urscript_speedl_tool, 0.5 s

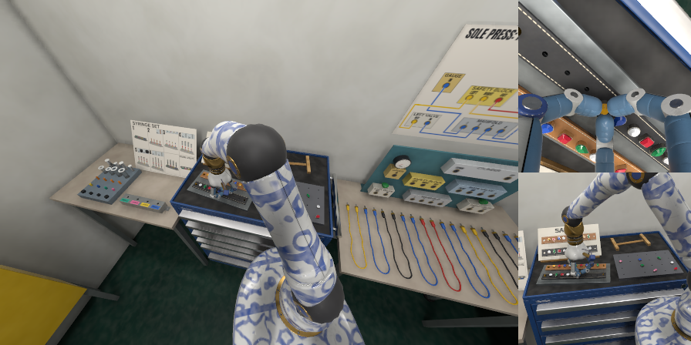R -153 615 441, 0 100 1, -100 0 9, 8, tips 0 -12 133, 10 6 133, -11 6 133. Base. Camera 1605, 0 74 67, 100 0 0

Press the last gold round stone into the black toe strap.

speedl(in_tool([0.000, 0.000, 0.032, 0.00, 0.00, 0.00]), a=5)
rq_move(255)
set_thumb([0.000, 0.000, 0.000])
set_index([0.000, 0.002, 0.002])
set_middle([0.000, 0.000, 0.000])
set_base([0.000, 0.000, 0.000])
